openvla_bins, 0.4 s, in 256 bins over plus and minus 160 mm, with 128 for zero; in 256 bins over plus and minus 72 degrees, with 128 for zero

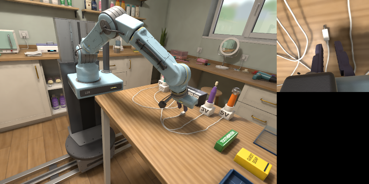R 203 69 636, 28 71 65, 61 39 -69, 22. Base. Camera 366, 8 -90 -42

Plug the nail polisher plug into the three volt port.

130 134 134 128 128 127 77 128 128 128
